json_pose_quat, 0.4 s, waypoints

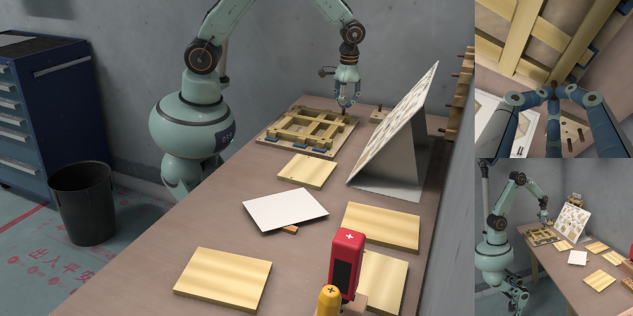R 437 179 84, 0 0 -100, -1 100 0, 4, tips 0 -9 146, 9 5 145, -10 6 146. Base. Camera 774 -1178 620, -44 76 -48, 87 49 -2
{"arm": {"position": [0.437, 0.179, 0.084], "rotation": [0.001, -0.003, 1.000, 0.001], "gripper": 0.004, "thumb": [0.000, -0.009, 0.146], "index": [0.009, 0.005, 0.145], "middle": [-0.010, 0.006, 0.146]}, "base": [0.000, 0.000, 0.000]}

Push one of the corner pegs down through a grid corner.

{"arm": {"position": [0.437, 0.179, 0.056], "rotation": [0.000, -0.003, 1.000, -0.003], "gripper": 0.019, "thumb": [0.000, 0.013, 0.132], "index": [-0.018, -0.010, 0.125], "middle": [0.018, -0.010, 0.125]}, "base": [0.000, 0.001, 0.000]}
